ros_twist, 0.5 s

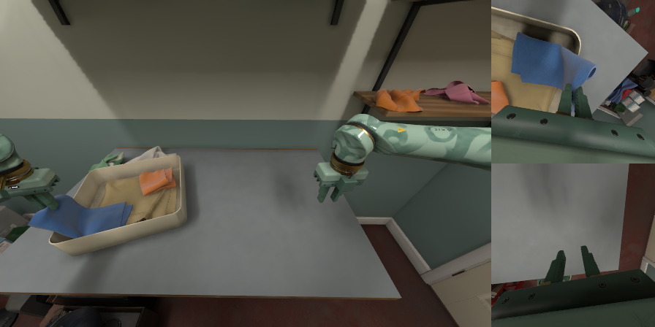R 461 -244 167, 0 0 -100, 8 -100 0, 30. L 445 583 149, -1 7 -100, -30 95 7, 7. Base. Head 0 40. Camera 153 0 557, 77 0 -64, 0 -100 0

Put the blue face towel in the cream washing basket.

right_twist: {linear: {x: 0.000, y: 0.000, z: 0.000}, angular: {x: 0.00, y: 0.00, z: 0.00}}
right_gripper: {position: 0.030}
left_twist: {linear: {x: 0.034, y: -0.112, z: -0.043}, angular: {x: 0.26, y: 0.10, z: 0.00}}
left_gripper: {position: 0.005}
cmd_vel: {linear: {x: 0.000, y: 0.000}, angular: {z: 0.000}}
head: {pan: 0.00, tilt: 0.00}
